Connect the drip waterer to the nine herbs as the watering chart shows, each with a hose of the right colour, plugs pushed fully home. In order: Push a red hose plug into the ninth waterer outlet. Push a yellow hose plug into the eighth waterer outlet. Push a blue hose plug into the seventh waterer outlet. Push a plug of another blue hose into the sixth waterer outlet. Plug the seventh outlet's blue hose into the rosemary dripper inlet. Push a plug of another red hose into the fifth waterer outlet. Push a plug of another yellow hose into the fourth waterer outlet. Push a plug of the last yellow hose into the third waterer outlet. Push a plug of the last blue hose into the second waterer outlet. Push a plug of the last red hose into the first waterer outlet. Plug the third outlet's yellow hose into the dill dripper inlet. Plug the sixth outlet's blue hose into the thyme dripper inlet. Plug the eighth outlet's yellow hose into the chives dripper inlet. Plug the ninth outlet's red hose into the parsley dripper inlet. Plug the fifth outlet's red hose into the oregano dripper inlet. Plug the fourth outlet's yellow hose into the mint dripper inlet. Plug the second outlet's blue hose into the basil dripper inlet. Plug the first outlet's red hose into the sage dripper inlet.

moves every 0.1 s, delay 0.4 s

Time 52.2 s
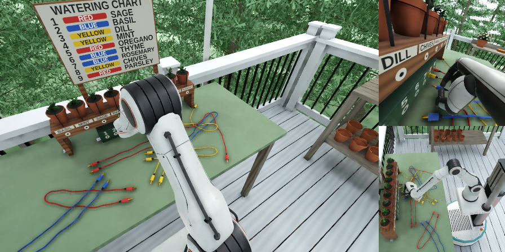C544 R459676429494590544582479554000t525552655i526579657m509564589r485562579l468560572e485555321 E467544

R496498506
R497499504t501508496i502492496
R498498503
R498497502
R498497502
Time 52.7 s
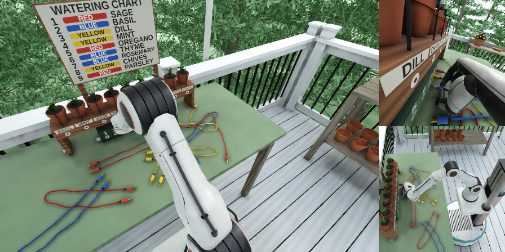C544 R457677434497590544584479549000t524552655i526579657m509564588r486562579l469560571e482559325 E467544

R498498502
R498498502
R498498503t501510496i501490495
R498498503t502511495i501488494m500500501
R498498503t503513494i502487493
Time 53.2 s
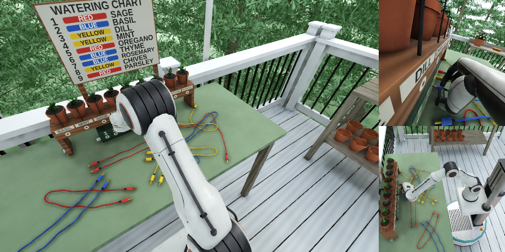C544 R455676436497590544585479549000t524552654i527579657m509564588r486562579l469560571e481560326 E467544

Rt504515493i503485491
Rt504517492i504483490
R500499501t504518491i504482489
hold
hold
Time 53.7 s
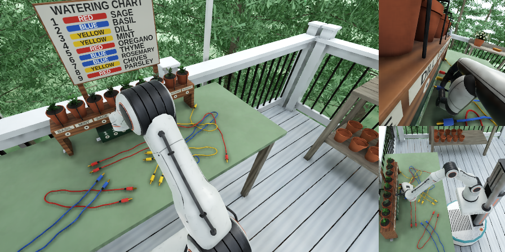C544 R454676437497590544585479549000t523552654i526579657m509564589r486562579l469560571e480561326 E467544

R501500500t503514493i503485492
R502500499t501506497i501494497
Rt500499500i500501500
R502499499
R505499495501498501500t500498500i500502500
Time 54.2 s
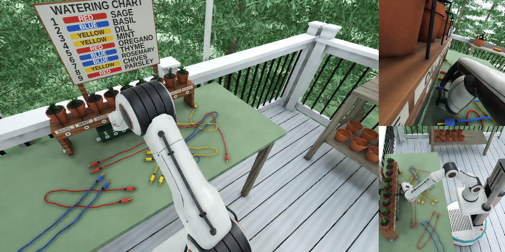C544 R454676437497590544584479549000t523552655i526579657m509564589r486562579l469560571e480561326 E467544

R507500492503496502500t500498500i500503500
R508500490503496502500t500495500i499506500m500499502r500499501l500499501
R508500490503496502500m500499507r500497506l501498505
R505500494t501499500i500503499m500499508r500498505l501497508
Ri500500499m499500509r500498509l501498505
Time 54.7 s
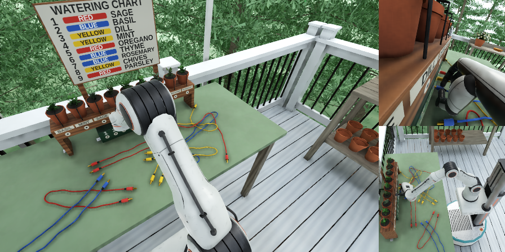C544 R455676437496590544584479550001t524551655i526581657m509564589r486562579l469560571e481560325 E467544

Rm499500508r500500506l501497505
Rm500498505r500501505l501498504
Rt500503500i500497500m500499504r500499505l501500505
Rt500505500i501495500
Ri501495500m500501502
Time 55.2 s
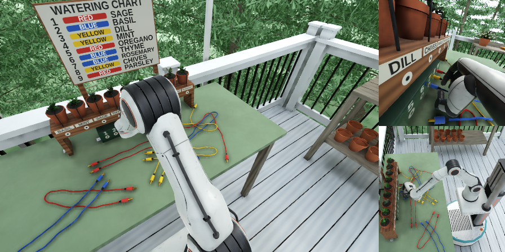C544 R457677433491587548582479554006t524547655i525587657m509563598r486559586l469557579e484556323 E467544

Rt500503500i501495500
Rt500503500i500495500
Rt500503500i500495500
Rt500504500i500495500
Rt500504500i501495500
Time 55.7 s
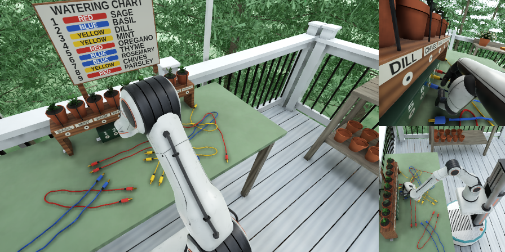C544 R457676433491588548582479554000t524552655i526582657m509561605r486557594l470556584e484557323 E467544

Rt500500499i500499499
R499499501t501504497i501495497m500500499r500500499l500500499
R498498503t501505497i501494497m500500496r500500497l500500497
R496497504r500500496
R494496506m500500496r500500496l501501497
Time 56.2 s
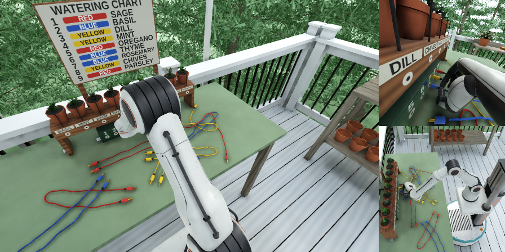C544 R457676433491588548582479554000t524555655i526576658m509562605r486557594l470556584e484557323 E467544

R493497507t502506498i501494497m500500496r500501496l501501497
R492496508t502507497i501493496m500500496l501501497
R491497509m500500496r500501497
R493498508t502508497i502492496r500501497l500501498
R493498507t502508496m500501497l500501498
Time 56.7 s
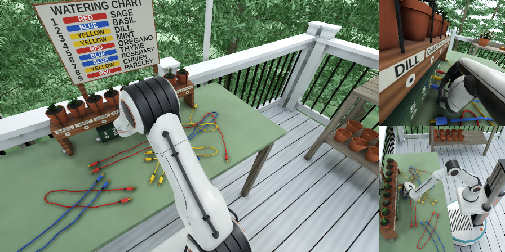C544 R456676434491588547582479553000t523555655i526576657m509562602r486557590l469556582e483557323 E467544

R494500507t503509496i502491496r499501497l500500498
Ri501490495m500500498l500500498
Rt502510496i502489495m500500498r500501498
hold
Rt503511495m500501498r500501498l501501499
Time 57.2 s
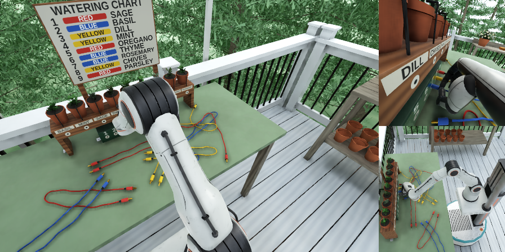C544 R455676436492588547582479553000t523555655i526576657m509562596r486559585l470558577e482558325 E467544

Rt503512495i502488494m500501498l500501498
R497499504t502508496i501492495m500500501r499500500l501500500
R501499499t502500498i500500498m500497505r500499503l500499502
R502499498t501494500i499508500m499498512r500498509l501497508
R502498498t501492500i499509500m499501507r500498506l500498505
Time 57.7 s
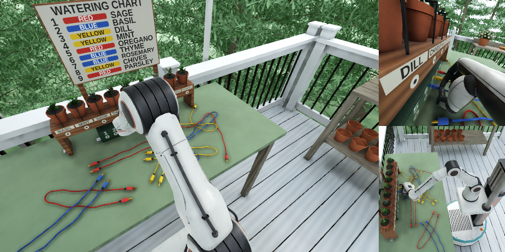C544 R455676436492587548582479553000t523555655i526576657m510563593r486560583l469558575e482558325 E467544

R503484494499502501500m499501506
R506465489499505502500m500500503r500500503l501500502
R518460488498507503500m500500503r500500503
R533470491497510503500m500500502r500500503l501500502
R544482502497512504500r500500503l500500503
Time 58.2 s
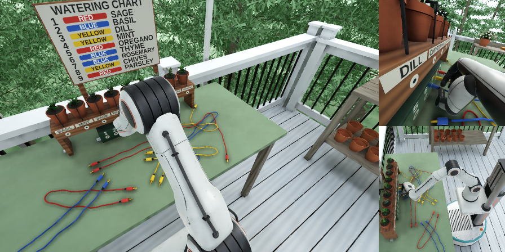C544 R456676435491587548582479554001t524550654i526583657m509562601r486558589l469556580e483557323 E467544

R550491513497512505500
R553498519497512505500
R552499520497512505500
R551503519498512505500
R548509518499511504500
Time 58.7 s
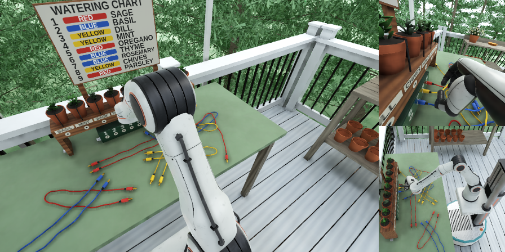C544 R468660432493588546590486541005t524547654i525586657m509562605r486558593l470556583e492548316 E467544

R540523514499510503500
R525535509500508503500
R513530504500505501500
R504511500500502500500
hold
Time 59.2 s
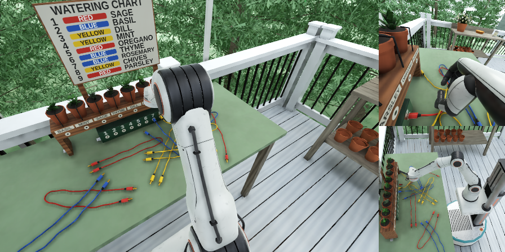C544 R496662443494590543598497520005t524547654i525586657m509562605r486558594l469556585e501550324 E467544

hold
hold
R500500499
hold
R499500499
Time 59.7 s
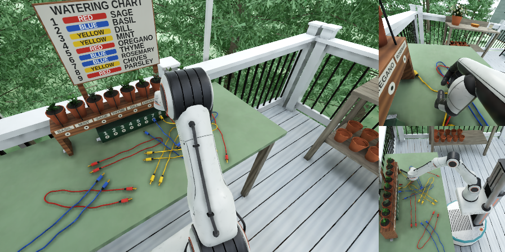C544 R503673445494590542599500513005t524547654i525586657m509562605r486558594l469556585e501555330 E467544

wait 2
R501499499
hold
R501501503501501500500
R500506513502503500500
R500511522503504500500
R501513525504504500500
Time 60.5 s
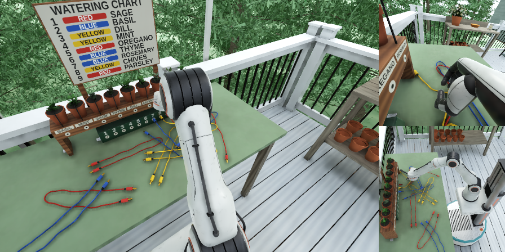C544 R503673445495590542599500513005t524547654i525586657m509562605r486558594l469556585e501555330 E467544

R501512520504504500500
R500512510
R500511502
R500509499
R500507499
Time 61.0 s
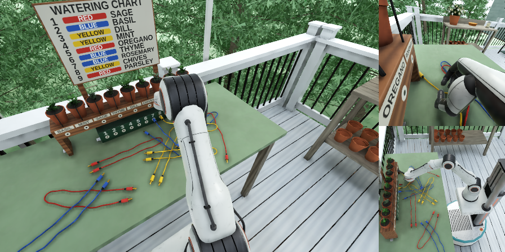C544 R503678455497588547600500507005t524547654i525586657m509562605r486558594l469556585e499562337 E467544

hold
hold
Rt500504500i500496500
Ri500495500
Rt500504500
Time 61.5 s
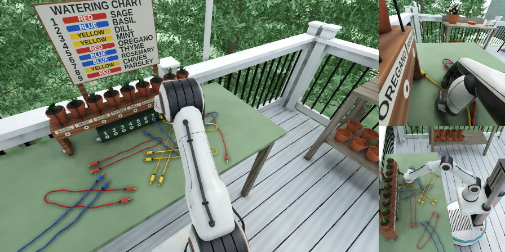C544 R503683457498588548600499505005t524547654i525586657m509562605r486558594l469556585e498567341 E467544

R501502499t500503500i501495500
hold
Rt499503500i500495500
Rt499503501i500495500
Rt499503501i500495500
Rt499503501i500495500
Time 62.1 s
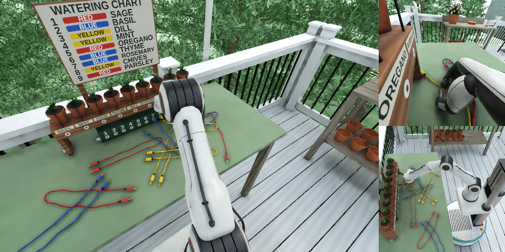C544 R503683457498588547600499506000t525552654i526581657m509562605r486558594l469556585e498567341 E467544

Rt499504500i501495499
Rt499504500
Rt499500500i500498499
Rt500503498i501495497m500500499r500500498l501500499
Rt500506496i501493495m500500495r500500496l501500496
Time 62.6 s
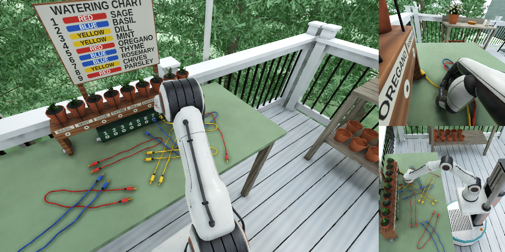C544 R503683457498588548600499506000t525556655i526575657m509562605r486558594l470556585e498567341 E467544

Rt501508496i502491495r500500496
Rt500508496m500500495r500500496l501501496
Rm500500496r500500496l501501496
Rm500500496r500500496
R500502499m500500496r500501496l500501497
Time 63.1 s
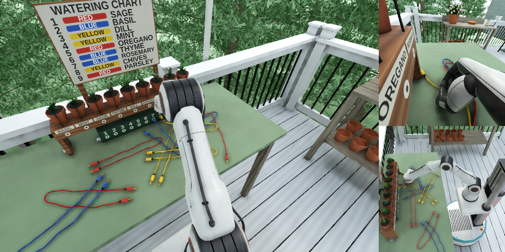C544 R503683457498588548600499506000t525556654i527574657m509562602r486558591l470556582e498567341 E467544

Rm500500496r500501496l500501497
R501499498t500511495i501490494m500500496r500501496l500501497
R502494497m500501496r499501496l500501497
R509487491m500501497
R519480483500500500500t501508496i502492495m500501497r499502498l500501498
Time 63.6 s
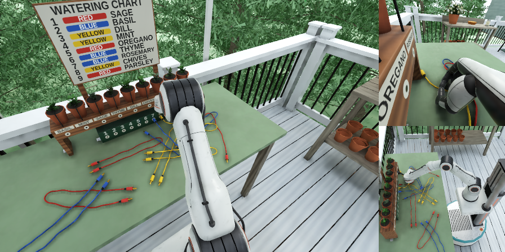C544 R503683457498588548600499506000t526556654i527573657m509562596r486558586l470557577e498567341 E467544

R528479483t500505498i501495497m500501498
R532481491499500500500t500506497i501493496r500502499
R534487502498500500500t500508496i501492495
R535493511498500500500i502491495
R535497515498500500500i501492495
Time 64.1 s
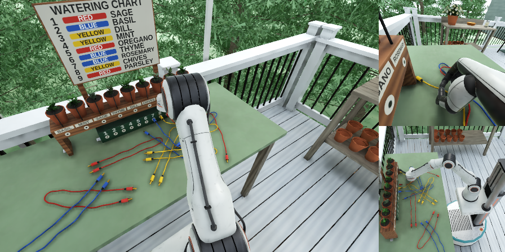C544 R509677452498588548600499506000t525556655i527574657m509563589r485560580l469559573e501562337 E467544

R535496516t500505498i501494497
R536496517499501499500t500506497i501493496
R536497517t500508496
R531508513499500500500t500507497
R525520509t500506497i501494496
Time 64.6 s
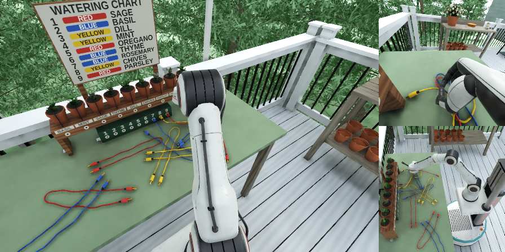C544 R525673455497589545600500506000t525556655i526574657m509564588r486561580l469560572e509558336 E467544

R516522505t500507497i501493496
R506516501t501508496i502492495
R500507499t501509495i502491494
R499503498t501508496i502492495
Rt500505498i501494497
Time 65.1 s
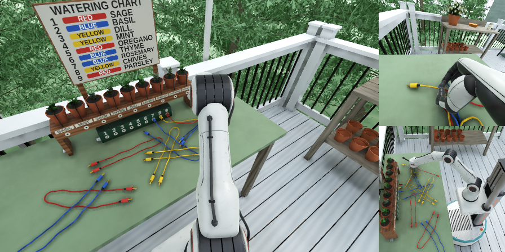C544 R544678464497591542600500506000t525556655i526574658m509564588r486561580l469560572e516564343 E467544

Rt500506497i501493496
Rt500508496i501492495
hold
Rt500509496
Rt500510495i502490494
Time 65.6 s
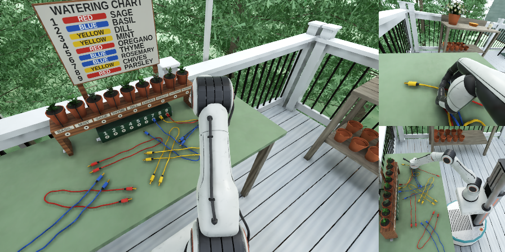C544 R544681465497590543600500506000t525556655i527574657m509564588r486561580l469560572e517567345 E467544

Rt501508496i502492495m500500502l500500501
Rt500501498i500501497m500497505r500500504l501498505
Rt499492500i498511499m500496510r500495507l502496510
Rt499489501i498515500m500499513r500497511l501498506
Rt499488501m500501510r500498508l500499502
Rt499490501r500500506l500500502
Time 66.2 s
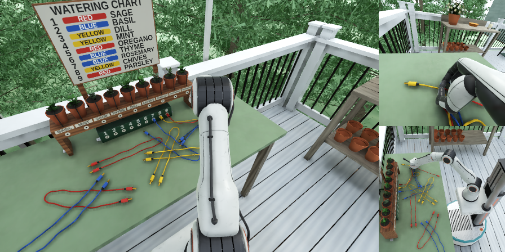C544 R544681465498590543600500506000t525556655i527573657m509564588r486561580l469560572e517567345 E467544

Rt499493501m499501503l501499504
Rt499495502
hold
Rl500500501
hold
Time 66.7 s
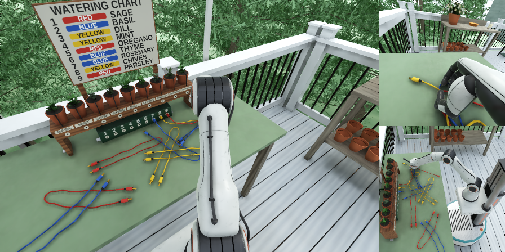C544 R544682464498590543600500506008t525546654i525589657m509561604r486557592l469556580e517567345 E467544

Rt499498502
R499498499t499499502
R499494499t499499501
R500490499
R500484499t499500500
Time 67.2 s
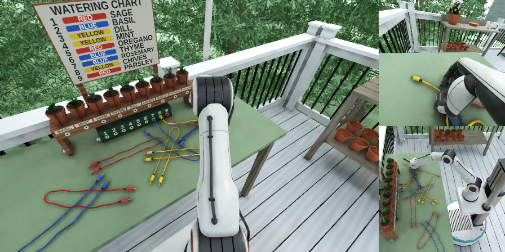C544 R544681464497590543600500506012t524542654i525590657m508562606r486557594l470555584e517567345 E467544

R498476494500497500500t500502500
R494466485500489500500t501502499
R493466482500487500500t501502499
R496480489500493500500
R499496497500498500500
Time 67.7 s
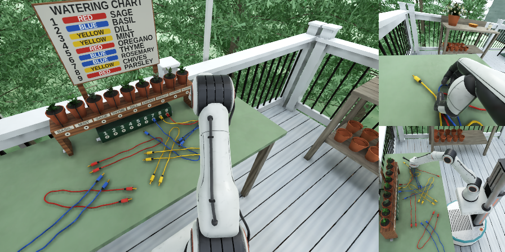C544 R544676464497590543600500506012t523542655i525590657m508562606r486557594l470555584e517565343 E467544

R500501500
hold
hold
hold
R500498499
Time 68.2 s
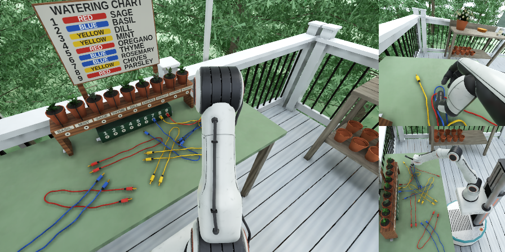C544 R542666459492590542598500520010t524544655i525590657m508562606r486557594l470555584e518555333 E467544

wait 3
R488495504500488500500
R475491510500476500500
R470489511500472500500
R470490510500472500500
R475491507501476501500
R479493503501480501500
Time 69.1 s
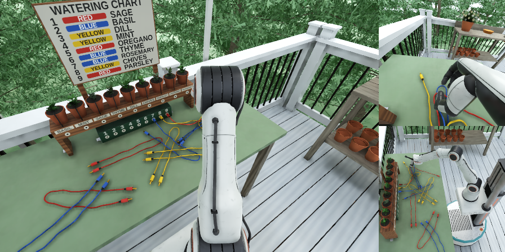C544 R538665461487590541595500532010t524544654i525590657m508562606r486557594l470555584e518554332 E467544

R482494501500483501500
R484495500500485501500
R488496498501488501500
R490497495501490501500
R490497494501490500500
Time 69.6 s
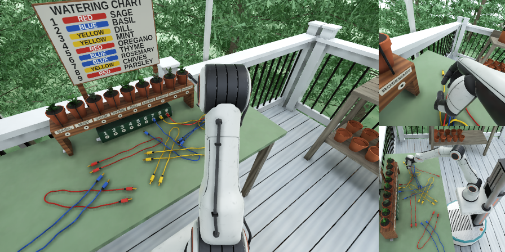C544 R522661465470591530572500569010t524544654i525590657m508562606r486557594l470555584e520552330 E467544

R490498495500491500500
R489498495500491501500
R489498494500490501500
R491498492500490500500
R491499492500490500500
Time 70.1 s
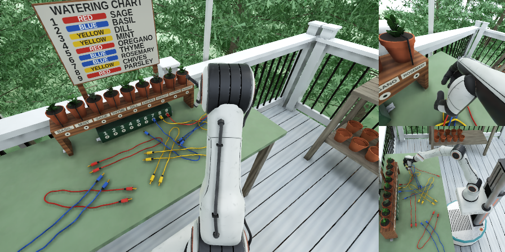C544 R516660463464590524555500583010t524544654i525590657m508562606r486557594l470555584e522551328 E467544

R491499491500490501500
R491498491500490501500
R490498491500490501500
R487499488500485500500
R484499483500480500500
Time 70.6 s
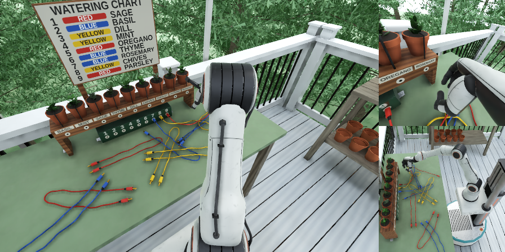C544 R510660459461590517539500592010t524544654i525590657m508562606r486557594l470555584e523550327 E467544

R483499479500477501500
R484500474500474501500
R486502470500472501500
R491503468499472501500
R496504467499472501500
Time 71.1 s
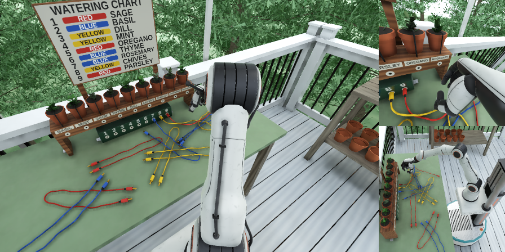C544 R503660452458590505511500599010t524544654i525590657m508562606r486557594l470555584e524550327 E467544

R499505466499471501500
R501506465498471501500
R501508466498471501500
R502514469498472500500
R501525476498476500500
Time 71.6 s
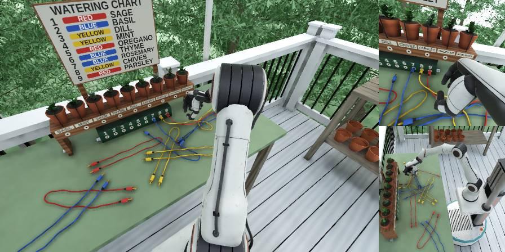C544 R498661436460591486465499594010t524544654i525590657m508562606r486557594l470555584e527551328 E467544

R500528484498483501500
R501517492
R501504497498498500500
hold
hold
